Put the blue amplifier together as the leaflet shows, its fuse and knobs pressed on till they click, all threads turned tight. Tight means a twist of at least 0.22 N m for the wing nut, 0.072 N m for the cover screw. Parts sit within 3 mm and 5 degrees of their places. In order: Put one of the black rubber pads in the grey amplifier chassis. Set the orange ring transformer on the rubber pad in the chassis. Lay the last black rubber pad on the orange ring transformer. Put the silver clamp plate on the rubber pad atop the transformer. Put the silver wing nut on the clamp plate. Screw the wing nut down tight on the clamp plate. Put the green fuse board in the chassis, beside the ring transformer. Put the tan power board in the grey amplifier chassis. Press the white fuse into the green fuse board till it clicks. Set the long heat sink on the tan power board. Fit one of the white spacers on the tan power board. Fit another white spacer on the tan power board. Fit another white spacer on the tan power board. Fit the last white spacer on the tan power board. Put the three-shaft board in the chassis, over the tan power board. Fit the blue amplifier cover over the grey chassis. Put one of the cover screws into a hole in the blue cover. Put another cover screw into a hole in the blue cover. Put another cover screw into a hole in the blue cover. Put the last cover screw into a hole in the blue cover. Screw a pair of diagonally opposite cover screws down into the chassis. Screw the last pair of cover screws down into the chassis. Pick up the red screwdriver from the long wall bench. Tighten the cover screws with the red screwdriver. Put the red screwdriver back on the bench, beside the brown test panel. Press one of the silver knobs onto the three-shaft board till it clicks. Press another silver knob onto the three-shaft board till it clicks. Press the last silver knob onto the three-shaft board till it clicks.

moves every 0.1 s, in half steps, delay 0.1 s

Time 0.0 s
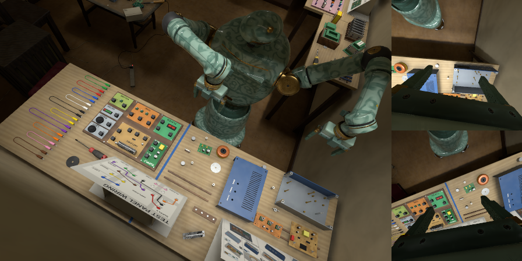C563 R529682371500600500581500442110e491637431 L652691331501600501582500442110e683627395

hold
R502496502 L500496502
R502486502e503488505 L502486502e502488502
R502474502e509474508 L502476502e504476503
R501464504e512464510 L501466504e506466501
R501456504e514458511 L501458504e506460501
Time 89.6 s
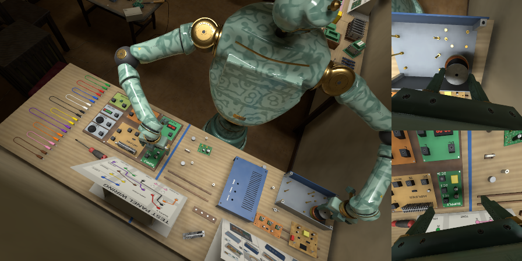C563 R475728335500600500594500467110e447655399 L672738269501600501578500438053e698651328

hold
hold
L500504502
L498508502498500498500
L498510502
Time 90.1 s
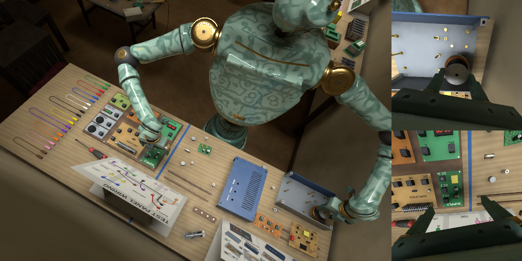C563 R474728335500600500594500467110e447655399 L672739269501600501578500438053e697652328

L500510502
L502508500
L500506500
L500506500
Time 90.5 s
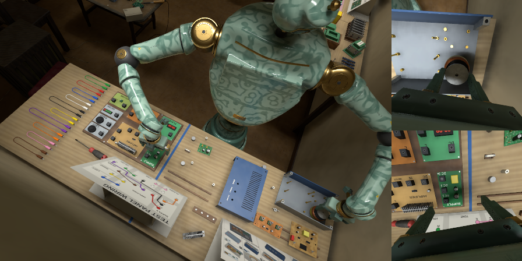C563 R475728335500600500594500467110e447655399 L672741269502600500578499438053e697653328

L500506500
hold
hold
hold
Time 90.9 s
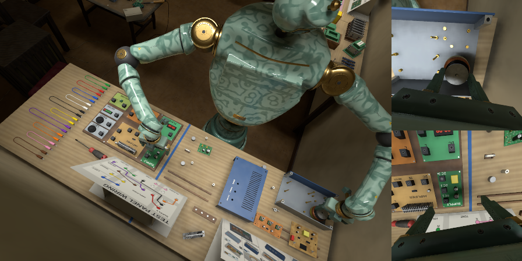C563 R475728335500600500594500467110e447655399 L672742269502600500578499438053e697653328

L500506502
L500512502
L500514502
L502510500
L502506500
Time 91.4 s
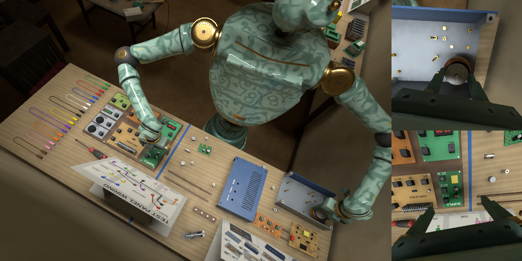C563 R475728335500600500594500467110e447655399 L672745269502600500578499438053e696655328

L500504500
hold
L498502500
hold
hold
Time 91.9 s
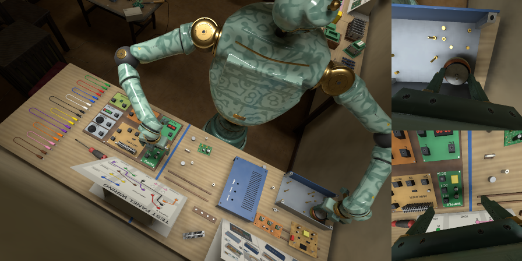C563 R474728335500600500594500467110e447655399 L672745269502600500578499438053e696655328

L500502500500500500511
hold
hold
hold
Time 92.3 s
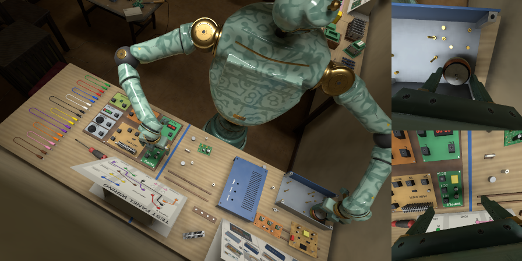C563 R474728335500600500594500467110e447655399 L672746269502600500578499438064e695655327

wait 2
L500486502
L500464502
L488448500500512500500
L463442502502538500500
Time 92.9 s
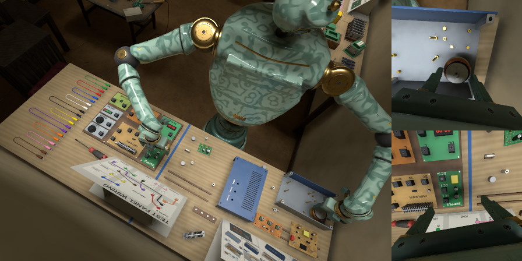C563 R475728335500600500594500467110e447655399 L671741269502600500578498437064e697652328

L438454504504558503500
L418476506506568503500
L404496506506572503500
L399504507506572503500
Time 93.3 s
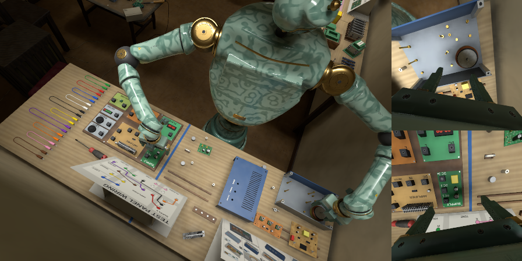C563 R474728335500600500594500467110e447655399 L657733270500600502544502410064e694654324

L401504507506572503500
L403506508506572501500
L406506506504570501500
L412506505504564501500
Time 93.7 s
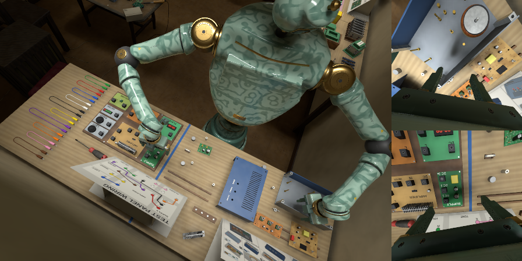C563 R475728335500600500594500467110e447655399 L636734271501600506491506401064e683662317

L428508506504554499500
L447508503502542498500
L465506502502528500500
hold
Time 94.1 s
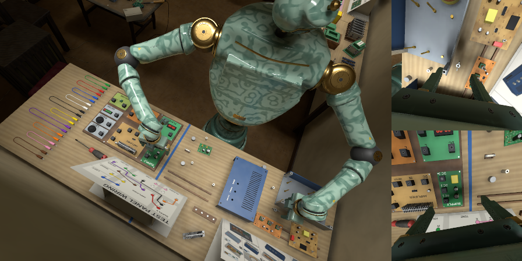C563 R474728335500600500594500467110e447655399 L622736272505600508455509411064e673667313

L498500502
hold
hold
L500500500500500500460
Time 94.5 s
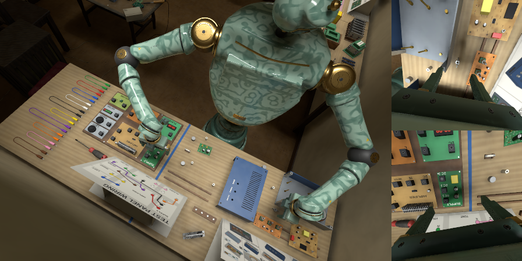C563 R474728335500600500594500467110e447655399 L621736272504600508453509412064e673667313

L500500500500500500460
L500500502500500500475
hold
hold
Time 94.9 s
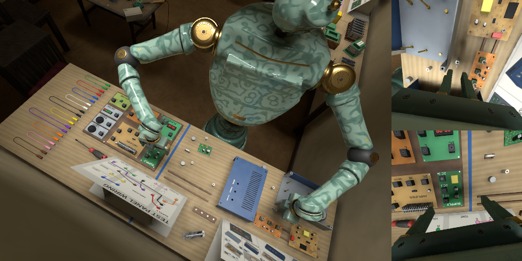C563 R474728335500600500594500467110e447655399 L620736272504600508453509412021e673667313

hold
L502502498
L505508495498498500500
L505518495
L502528498
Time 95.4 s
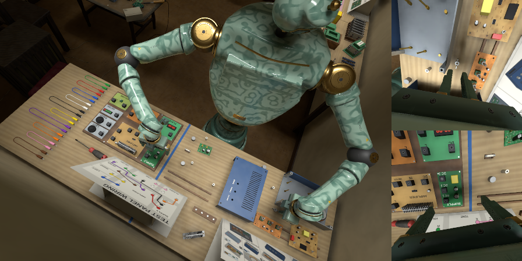C563 R474728335500600500594500467110e447655399 L621739272505600508454509412021e673668313

L502538502
L501548504
L503550505
L504542503
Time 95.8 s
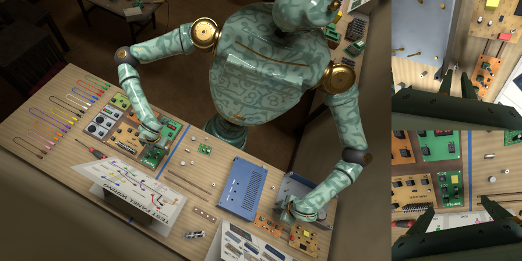C563 R474728335500600500594500467110e447655399 L622748272504600508454509412021e670672314

L502526502
L500510502
hold
hold
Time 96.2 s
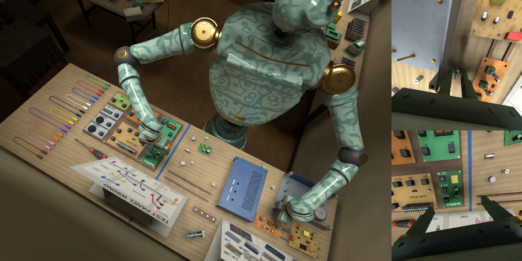C563 R474728335500600500594500467110e447655399 L622752272504600508454509412021e669673315

hold
L500508500500504500500
L500516502500510500500
L499520504
L502516502
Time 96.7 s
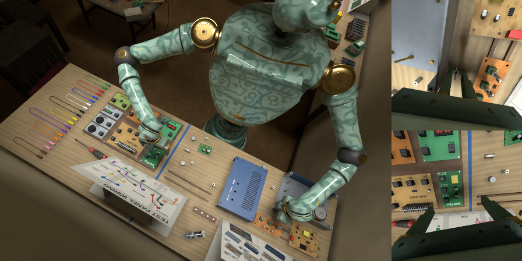C563 R474728335500600500594500467110e447655399 L621754273505600508450509414021e668675315

L502512500498500502500
L500506498496500501500
L500502498493500503500
L498500498491500505500
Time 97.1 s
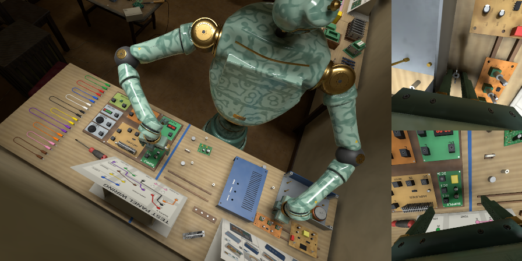C563 R474728335500600500594500467110e447655399 L622756272504600506450507414021e669675316

L498500498491500505500
L498498500493500505500
L500498500
hold
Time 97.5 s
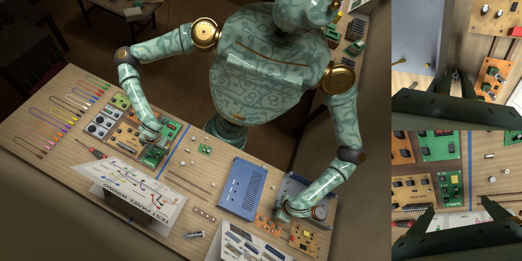C563 R474728335500600500594500467110e447655399 L621756272501600500450500414021e671675318

L500500500
hold
L500500500498500500479
hold
L502500502500500500500
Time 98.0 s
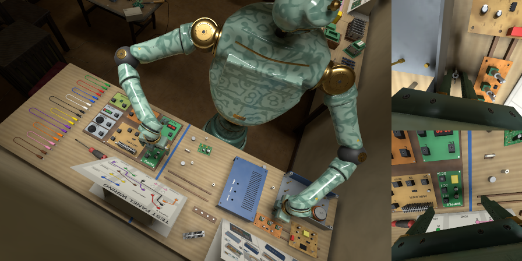C563 R474728335500600500594500467110e447655399 L621757272500600499450500414014e671675318

hold
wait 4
L500498500
L500490500
L500478500
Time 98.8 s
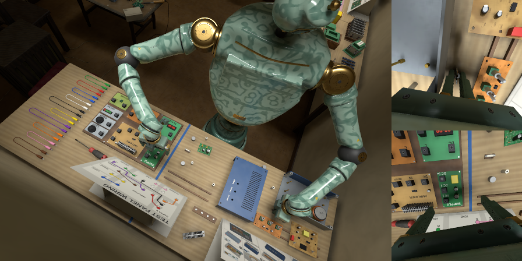C563 R474728335500600500594500467110e447655399 L621756272501600500450500414013e671675318

L500458500
L500440502
L500420500500496500500
L502414500502490500500
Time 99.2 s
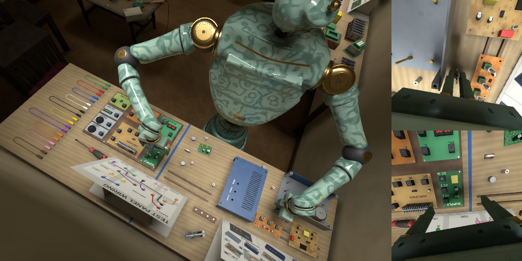C563 R474728335500600500594500467110e447655399 L621746272500600499450499413013e676670317

L516428499502466500500
L533450499502440500500
L547470498502428500500
L555484497500428500500
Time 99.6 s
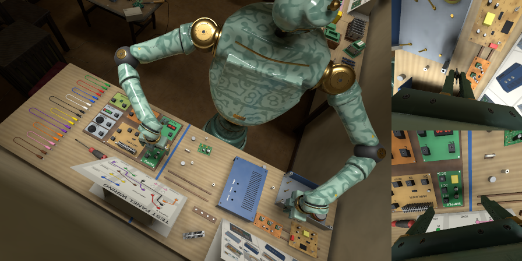C563 R474728335500600500594500467110e447655399 L626733272500600499479500402013e682663317

L559492498500428500500
L559496498500428500500
L560498496500426500500
L562498496500426500500
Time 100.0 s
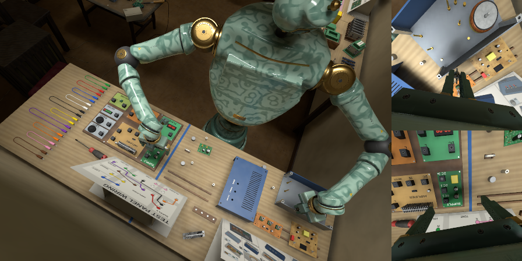C563 R474728335500600500594500467110e447655399 L639731271501600499533499406013e689658321

L562498496500428502500
L560498496500428502500
L559500498500428500500
L559500498500428500500
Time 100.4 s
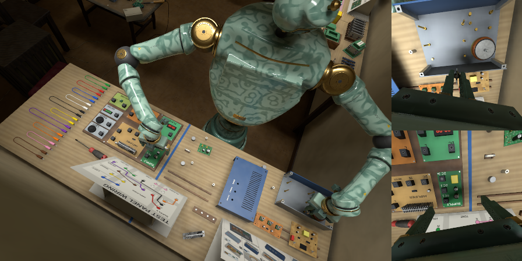C563 R475728335500600500594500467110e447655399 L652731270500600499577500437013e695653325

L560500496500428500500
L560502496500428500500
L558510496500428502500
L553516497500430502500
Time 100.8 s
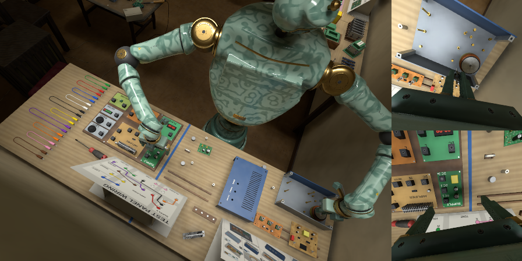C563 R474728335500600500594500467110e447655399 L664732269501600500599499486013e698650328

L539526499500438500500
L524530500500450500500
L510520500500472500500
hold
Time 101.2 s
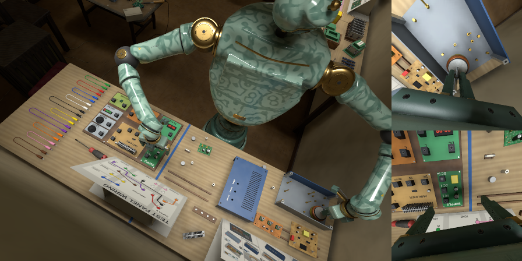C563 R474728335500600500594500467110e447655399 L672737269500600500596500528013e698651329

hold
hold
L500504502
L499508504
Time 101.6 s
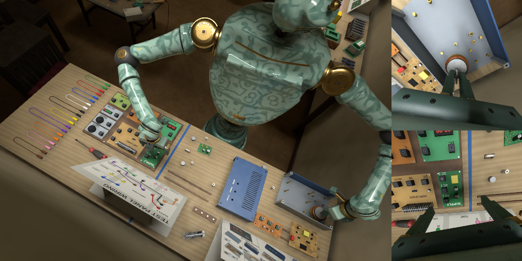C563 R474728335500600500594500467110e447655399 L672738269500600500596500529013e698651329

L500510502
L500510500
L500508500
L500506502500498500500
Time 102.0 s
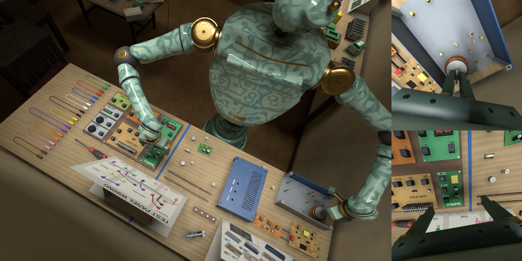C563 R474728335500600500594500467110e447655399 L672740269500600500596500529013e697652329

L500506502
L500506500
hold
hold
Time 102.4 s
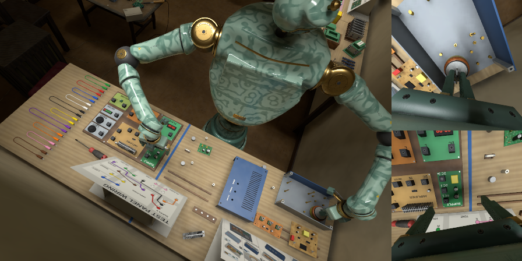C563 R474728335500600500594500467110e447655399 L672741269500600500596500530013e697653328

hold
L500504502
L500508502
L500508500
L500506500500506498500
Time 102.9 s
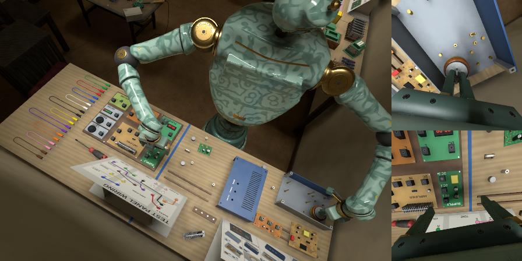C563 R474728335500600500594500467110e447655399 L672743269500600500596500530013e697654328

L500502500500536498500
L500500500500568500500
L500500500500580500500
L502500500500584500500
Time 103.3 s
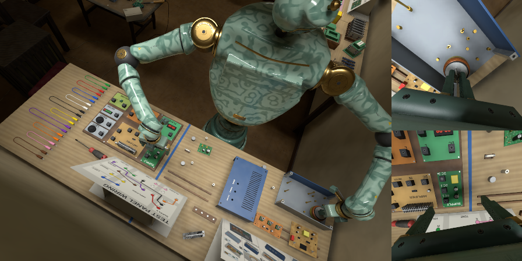C563 R475728335500600500594500467110e447655399 L672743269501600500599499489013e696654328

L502500500500584500500
L500500500500584500500
L500500500500584498500
L500500500500578498500e499496496
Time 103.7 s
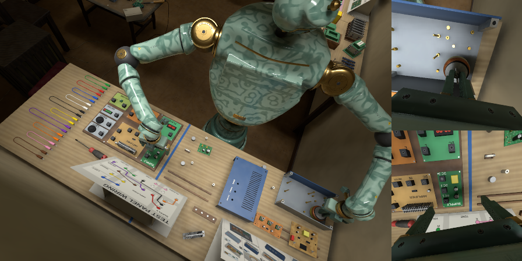C563 R475728335500600500594500467110e447655399 L672743269501600500574500433013e696655328

L500500500500550500500
hold
hold
hold
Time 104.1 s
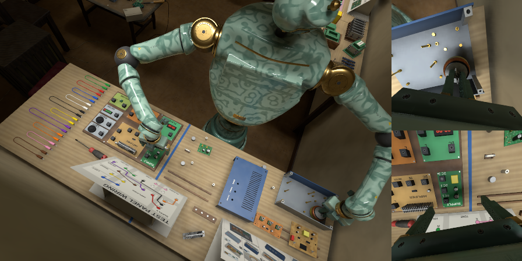C563 R475728335500600500594500467110e447655399 L672743269501600500557500418013e696654328

L500500500500500500531
hold
hold
hold
hold
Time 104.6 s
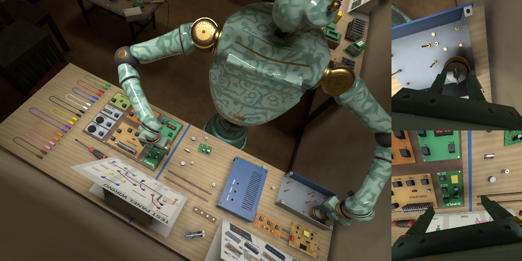C563 R474728335500600500594500467110e447655399 L672743269501600501557500418044e696654328

hold
L491500503
L473500504
L465500504
L471500503
L478500512
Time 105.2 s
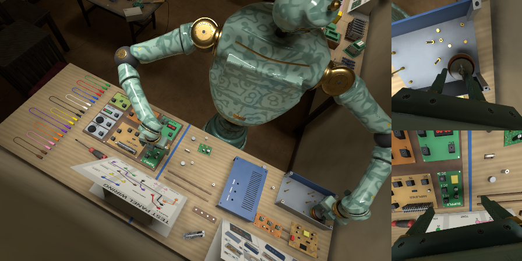C563 R474728335500600500594500467110e447655399 L667743270501600500557500418044e695655327

L478500525
L482500531
L489500529
L509498528
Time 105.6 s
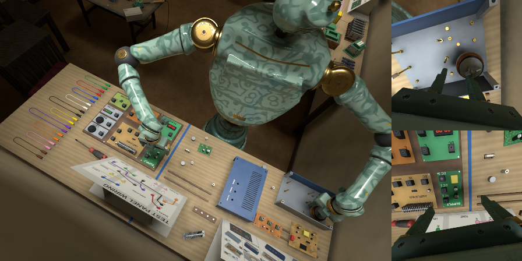C563 R475728335500600500594500467110e447655399 L663743274501600500557500418044e697654328

L535500532
L546500528
L538500517
L525498494
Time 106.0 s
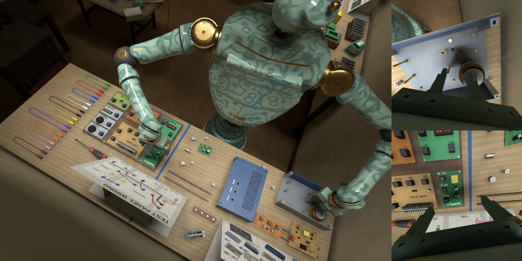C563 R475728335500600500594500467110e447655399 L669743280500600500557500418044e701649332

L524498478
L519498471
L511498473
L491500472
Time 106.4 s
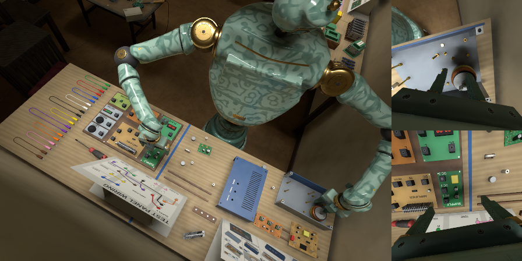C563 R474728335500600500594500467110e447655399 L673743276500600501557500418044e699651331

L465500468
L456500472
L462498485
L475498506
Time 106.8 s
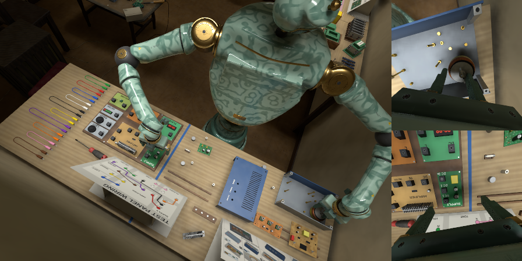C563 R474728335500600500594500467110e447655399 L667743270501600501558500418044e695655327

L476500524
L480500531
L489500529
L512498526
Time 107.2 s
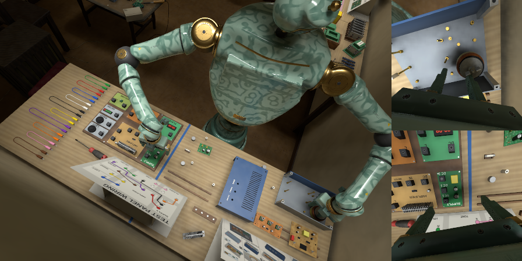C563 R475728335500600500594500467110e447655399 L663743274501600500557499418044e697654329

L537500533
L544500530
L538500517
L525498494
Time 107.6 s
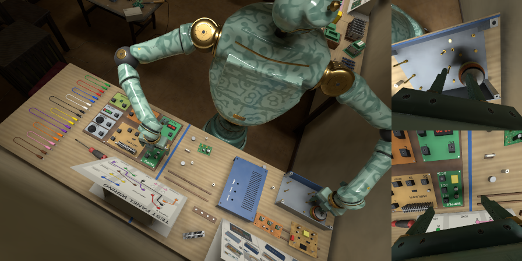C563 R475728335500600500594500467110e447655399 L669743280500600500557500418044e701649332

L524498476
L519498471
L511498473
L490500474
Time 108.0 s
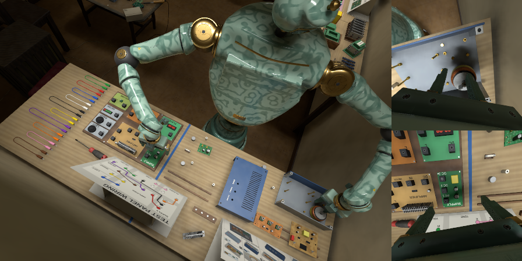C563 R474728335500600500594500467110e447655399 L673743276500600501557500418044e699651331

L465500468
L460500471
L472498483
L492498497
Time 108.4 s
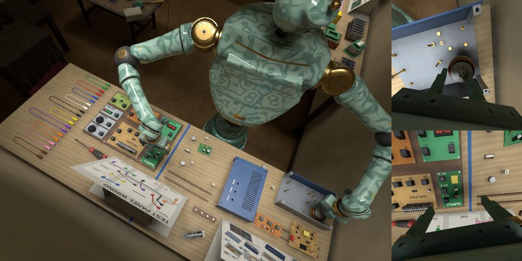C563 R474728335500600500594500467110e447655399 L667743270501600501558500418044e695655327

hold
hold
L491500503
L483500505
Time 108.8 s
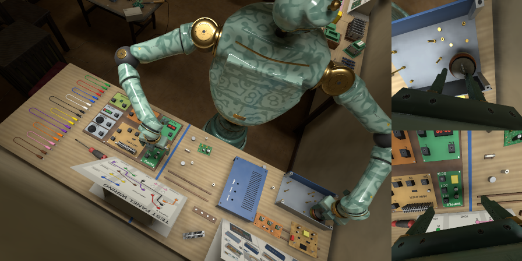C563 R475728335500600500594500467110e447655399 L667743270501600500557500418044e695655327

L477500518
L479500529
L487500530
L499500528
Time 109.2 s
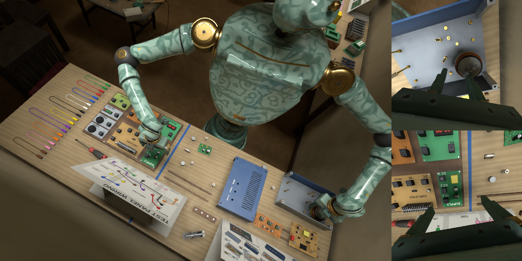C563 R475728335500600500594500467110e447655399 L663743273501600500557500418044e696654328

L524498528
L541498531
L543498522
L532498505
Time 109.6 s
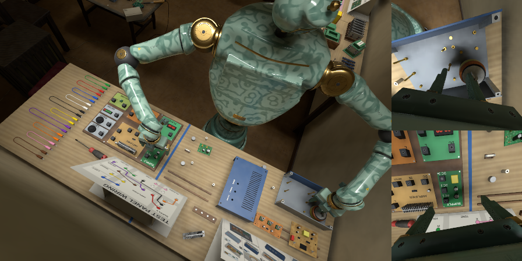C563 R474728335500600500594500467110e447655399 L668743279501600500557500418044e700650332

L525500484
L523500471
L515498472
L502498474
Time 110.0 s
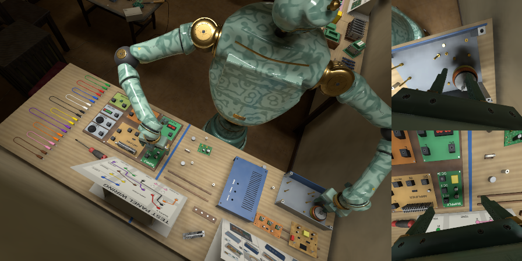C563 R474728335500600500594500467110e447655399 L673743276500600501557500418043e700651331

L476500472
L457500468
L457500478
L468500495
